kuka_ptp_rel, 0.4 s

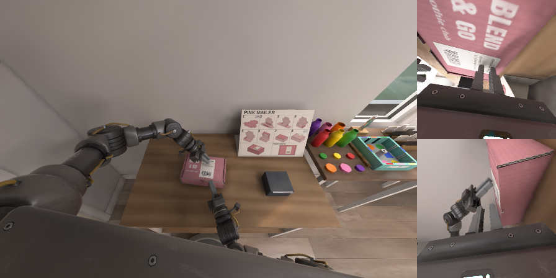R joints 7 12 -87 88 58 0 -75, 397 48 107, 88 47 -1, 0 0 -100, 14. L joints 60 28 -84 80 -51 1 43, 535 89 92, 1 -57 -82, 100 3 0, 13. Torso joints 878. Base. Camera 126 13 770, 64 11 -76, 17 -99 0

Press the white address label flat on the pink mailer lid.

R: PTP_REL {A1 -1.65, A2 1.72, A3 -0.89, A4 4.81, A5 1.64, A6 -0.18, A7 -3.52}
L: PTP_REL {A1 -0.65, A2 4.37, A3 -0.06, A4 13.11, A5 0.11, A6 -5.44, A7 6.78}
